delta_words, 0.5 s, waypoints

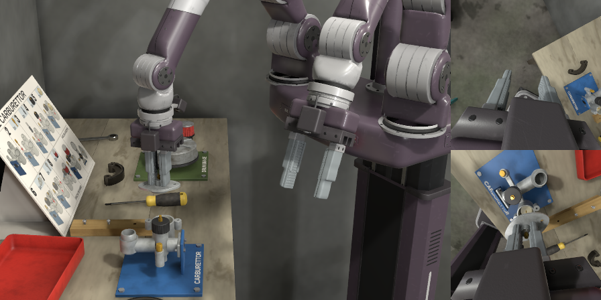R -134 573 1222, 1 100 0, -96 1 29, 16. L 120 430 894, -26 91 -33, -79 0 61, 49. Base. Camera 1583, 0 39 92, 100 0 0

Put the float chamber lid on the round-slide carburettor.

R right 2 down 44 near 2 cw 1 close 16 L left 2 tipaway 0 B500500500
